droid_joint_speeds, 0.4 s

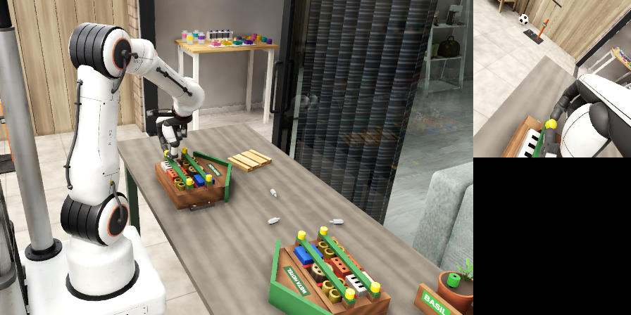R joints -41 6 118 34 46 -93, 369 424 78, 0 0 -100, 0 100 0, 7, tips 25 46 154, 25 85 157, 9 64 89, -15 61 79, -31 59 72. Torso joints 453. Base. Camera -35 -834 720, 42 79 -44, 89 -45 4

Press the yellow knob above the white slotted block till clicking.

[0.00, 0.00, 0.00, 0.00, 0.00, 0.00, 0.90, 0.000, -0.009, 0.000, -0.003, 0.014, 0.000, 0.000, -0.001, 0.027, 0.001, -0.009, 0.023, 0.000, -0.006, 0.015, 0.000, 0.000, 0.000, 0.000]
